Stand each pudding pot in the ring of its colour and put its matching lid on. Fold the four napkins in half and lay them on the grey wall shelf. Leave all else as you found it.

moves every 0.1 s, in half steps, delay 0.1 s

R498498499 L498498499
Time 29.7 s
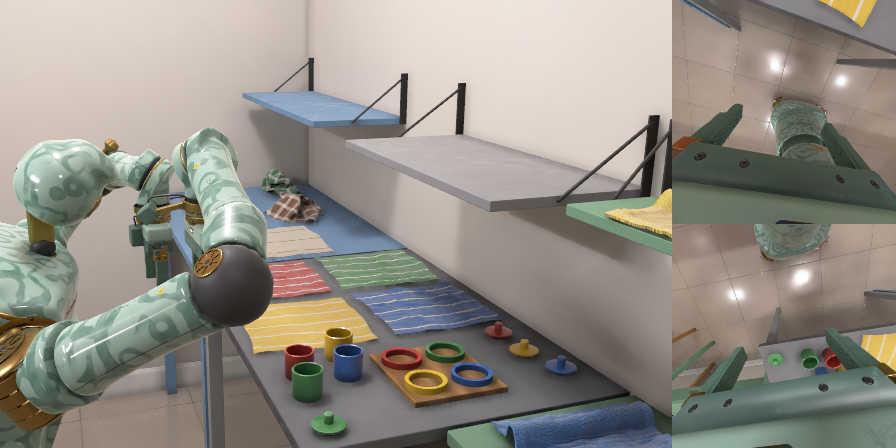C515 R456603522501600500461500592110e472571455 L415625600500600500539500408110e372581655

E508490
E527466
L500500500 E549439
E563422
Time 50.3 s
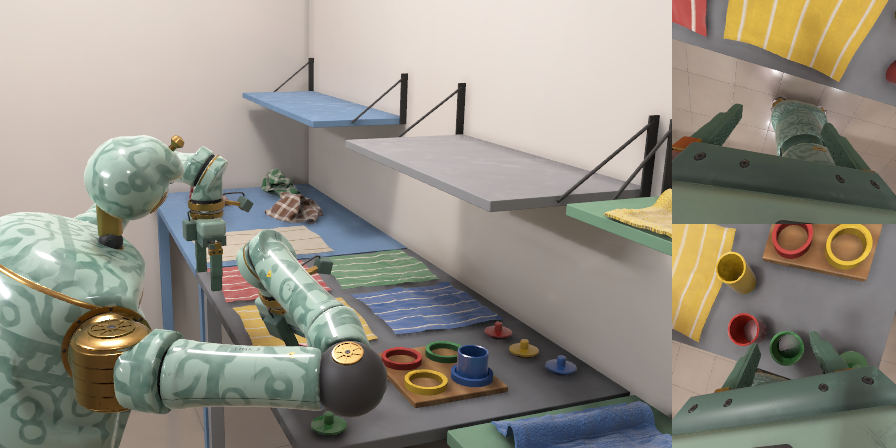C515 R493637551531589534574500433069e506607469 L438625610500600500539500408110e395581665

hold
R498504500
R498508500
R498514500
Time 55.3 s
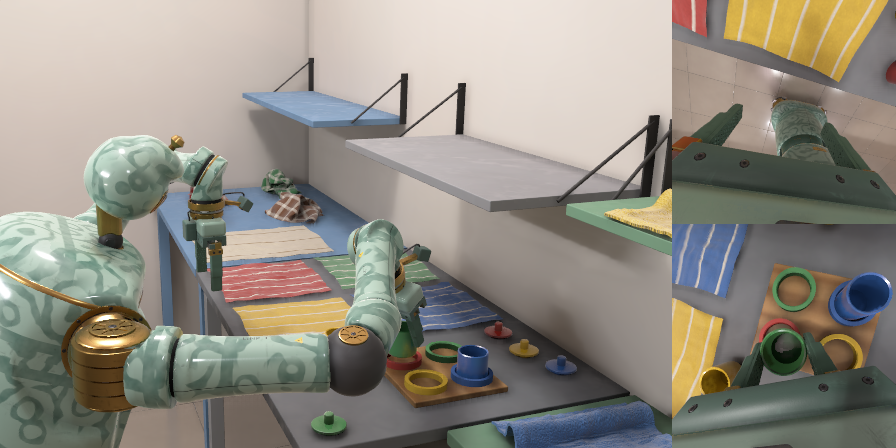C515 R536639575530589533574500433053e507608488 L438625610500600500539500408110e395581665

R563498537
R558500534502500500500
R553502529
R538504521
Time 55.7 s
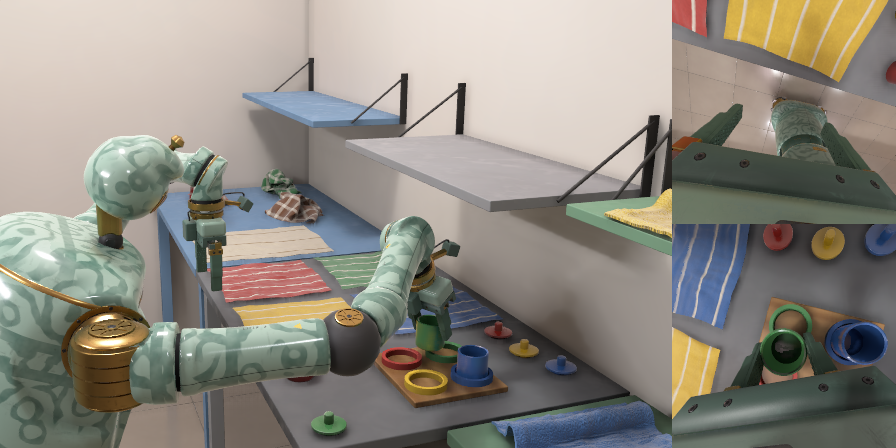C515 R550639582529590533574501433053e505607499 L438625610500600500539500408110e395581665

R525504516
R512504509
R503504503
hold
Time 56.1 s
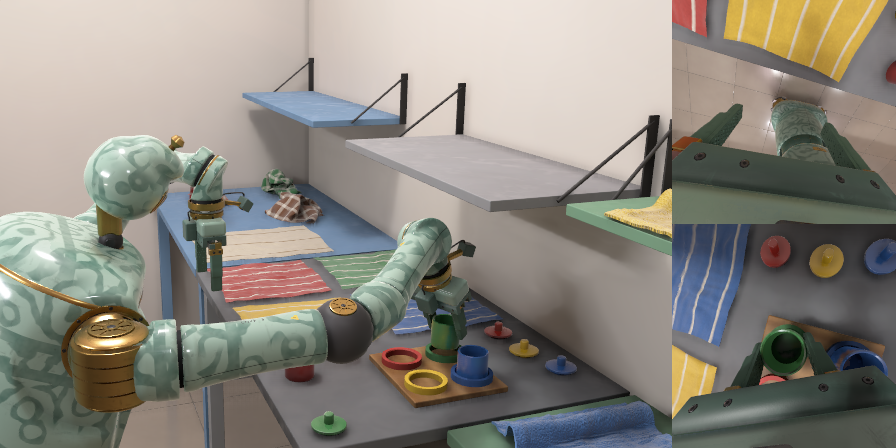C515 R556640586530589534574501433053e503606506 L438625610500600500539500408110e395581665

hold
hold
hold
R499500498500500498500
R498504500
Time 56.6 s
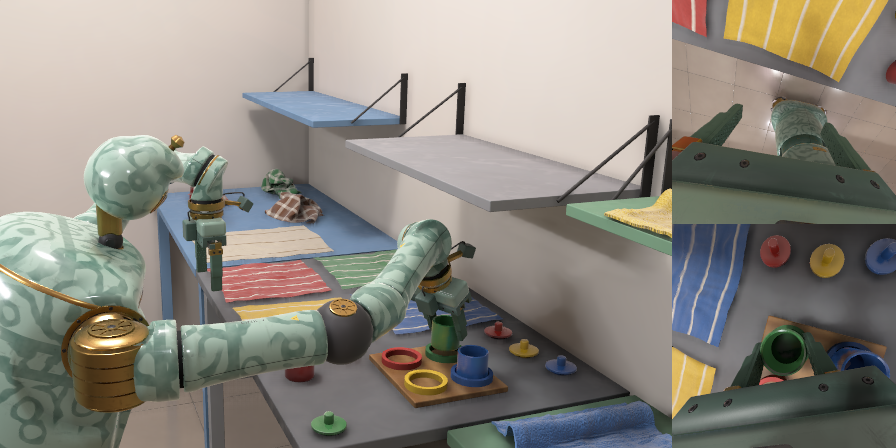C515 R556641586530589534574500433053e503607506 L438625610500600500539500408110e395581665

R498506500
R498506500500498500500
R498506500
R498506500
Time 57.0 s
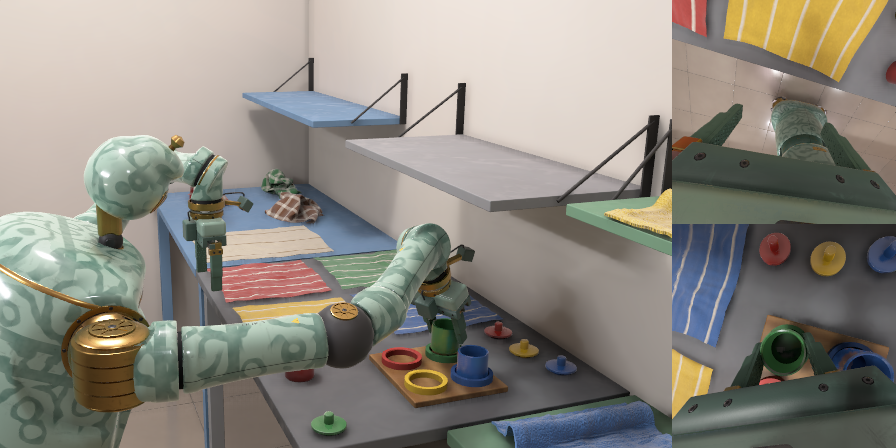C515 R556642586530589534575500434053e504608506 L438625610500600500539500408110e395581665

R498506500
R500506498
R500508498
R498508500
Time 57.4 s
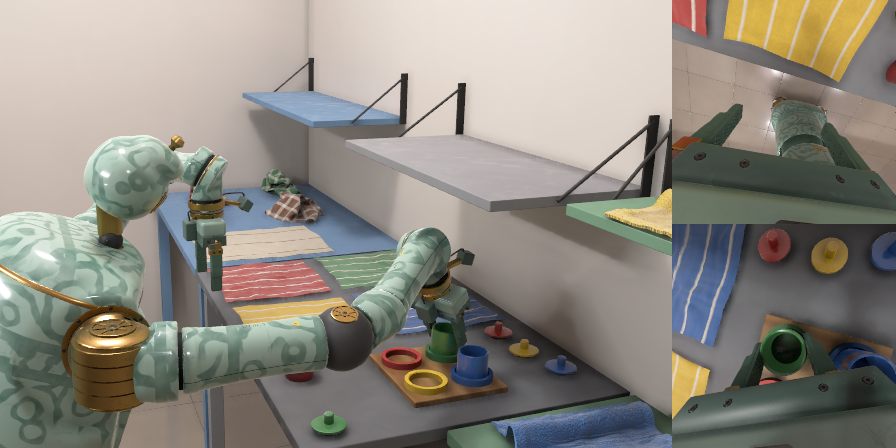C515 R556644586530589534575500434053e504609506 L438625610500600500539500408110e395581665

R498508500
R498506500
R498498500
hold
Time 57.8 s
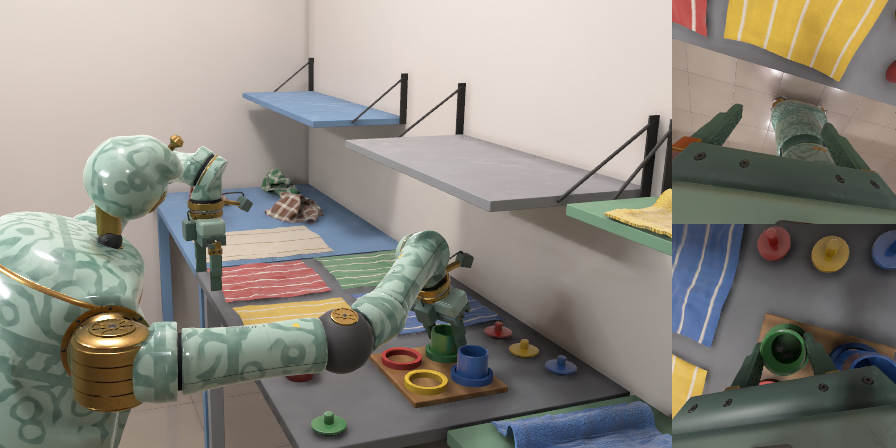C515 R556645586531589534575499434053e504610505 L438625610500600500539500408110e395581665

hold
hold
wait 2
R500498500500500500516
hold
